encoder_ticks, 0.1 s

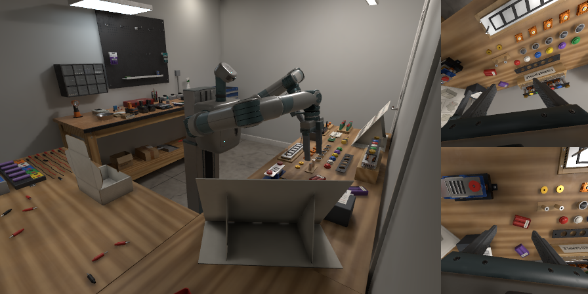R joints 110 19 -93 93 -81 90 -97, 630 -28 149, 17 0 -99, 15 99 3, 98. L joints 139 52 -107 136 -90 71 -109, 523 201 238, 60 -15 -79, 24 97 0, 102. Torso joints 586. Base. Camera 919 -1058 569, -59 72 -36, 77 63 -1
3299,2259,990,3108,1131,3068,948,98,3626,2645,826,3595,1025,2857,809,102,586,0,0,2048

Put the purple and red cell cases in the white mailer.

3237,2191,975,2967,1158,3074,941,98,3627,2645,827,3596,1026,2856,810,102,586,0,0,2048
